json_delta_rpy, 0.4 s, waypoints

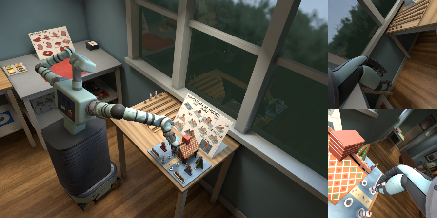R 235 -770 145, -2 2 -100, -14 -99 -2, 4, tips 13 32 105, 18 48 105, 3 48 106. L 336 329 220, 0 0 -100, -88 48 0, 22, tips 12 -22 105, 18 -57 105, 4 -57 105. Base. Camera -578 -1328 1297, 60 49 -64, 66 -75 5

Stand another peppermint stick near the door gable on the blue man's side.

{"right": {"position": {"x": 8.8, "y": -39.4, "z": -45.9}, "rotation": {"roll": -0.5, "pitch": 0.2, "yaw": 0.2}, "grip": 0.00, "thumb": {"thumb_x": -0.6, "thumb_y": 10.1, "thumb_z": -3.2}, "index": {"index_x": -0.4, "index_y": -4.6, "index_z": -1.6}, "middle": {"middle_x": 0.7, "middle_y": -5.7, "middle_z": -2.9}}, "left": {"position": {"x": 0.3, "y": -0.6, "z": 0.1}, "thumb": {"thumb_x": 0.2, "thumb_y": -0.1, "thumb_z": -0.4}, "index": {"index_x": 0.0, "index_y": -0.7, "index_z": 0.2}, "middle": {"middle_x": 0.0, "middle_y": -0.3, "middle_z": -0.4}}, "base": {"forward": 0.0, "left": 0.1, "turn_left": 0.0}}
